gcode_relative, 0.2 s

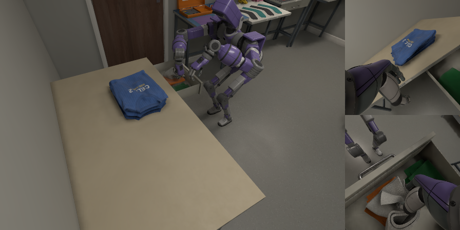R 568 -75 734, 18 -61 -77, -21 74 -63, 5, tips 19 39 123, 23 59 125, 4 59 124, -12 54 122. L 614 246 933, 0 0 -100, -100 0 0, 41, tips 15 -19 124, 21 -74 125, 4 -75 125, -13 -75 122. Base. Camera 1273 1102 1697, -34 -59 -73, -87 49 2

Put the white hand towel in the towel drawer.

T1 G91 G1 X-0.7 Y0.6 Z-1.5 A-0.4 B0.0 C-0.1 S0.0
T1 M100 (thumb) 1.0 1.1 0.0
T1 M100 (index) -0.5 -1.0 0.0
T2 G91 G1 X0.0 Y0.0 Z0.0 A0.0 B0.0 C0.0 S41.2
